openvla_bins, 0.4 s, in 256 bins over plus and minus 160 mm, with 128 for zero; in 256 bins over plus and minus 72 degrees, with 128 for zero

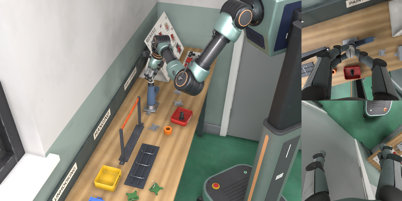R 794 -522 1949, 1 78 62, -89 29 -35, 126, tips 0 -75 146, 12 74 147, -12 74 147. L 4 -122 1795, -20 66 73, 59 -51 62, 11, tips 0 14 145, 12 -15 146, -12 -14 146. Base. Camera 1233, -1 -78 -63

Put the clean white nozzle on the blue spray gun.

128 128 128 128 128 128 255 128 128 128 128 128 128 128 128 128 128 129 129 128 128 128 0 128 130 129 128 126 128 128 127 128 128 128 128
